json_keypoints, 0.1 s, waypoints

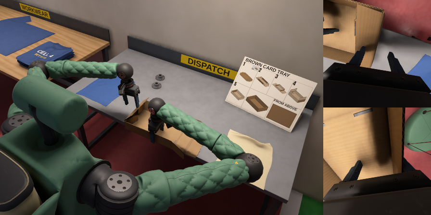R 595 -43 13, 4 0 -100, -100 -9 -4, 91. L 634 157 109, 1 -14 -99, -8 99 -14, 65. Base. Camera -216 -585 1054, 64 41 -65, 55 -83 2
{"right": {"points": [590.7, -43.4, 132.8, 650.5, -38.3, 15.0, 539.8, -47.9, 10.9]}, "left": {"points": [632.4, 174.1, 228.1, 630.9, 198.9, 103.3, 637.3, 115.5, 115.3]}, "base": [0.0, 0.0, 0.000]}

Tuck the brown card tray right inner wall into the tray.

{"right": {"points": [593.5, -42.9, 124.7, 648.4, -37.8, 4.6, 538.2, -48.1, 4.8]}, "left": {"points": [635.2, 140.9, 210.1, 632.2, 180.7, 89.1, 638.8, 95.7, 91.1]}, "base": [-0.1, 0.1, 0.000]}
